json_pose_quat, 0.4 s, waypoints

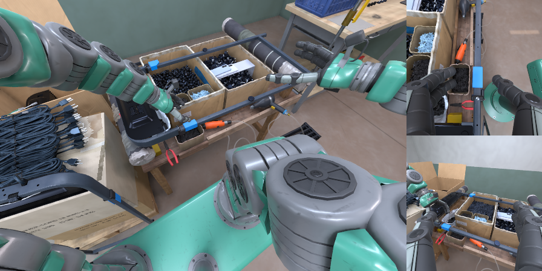R 230 -433 1222, 94 25 -22, 27 -96 8, 126, tips 0 -75 146, 12 74 147, -12 74 147. L 409 -194 998, -6 -58 -81, -100 9 0, 62, tips 0 40 145, 12 -39 147, -12 -39 147. Camera 10 -37 1478, 46 -29 -84, -53 -85 0
{"right": {"position": [0.230, -0.433, 1.222], "rotation": [0.055, -0.770, -0.132, -0.622], "gripper": 0.126, "thumb": [0.000, -0.075, 0.146], "index": [0.012, 0.074, 0.147], "middle": [-0.012, 0.074, 0.147]}, "left": {"position": [0.409, -0.194, 0.998], "rotation": [0.229, 0.641, -0.703, 0.208], "gripper": 0.062, "thumb": [0.000, 0.040, 0.145], "index": [0.012, -0.039, 0.147], "middle": [-0.012, -0.039, 0.147]}}

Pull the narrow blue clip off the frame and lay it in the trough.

{"left": {"position": [0.405, -0.201, 0.982], "rotation": [0.228, 0.644, -0.700, 0.209], "gripper": 0.050, "thumb": [0.000, 0.038, 0.145], "index": [0.012, -0.037, 0.147], "middle": [-0.012, -0.037, 0.147]}}
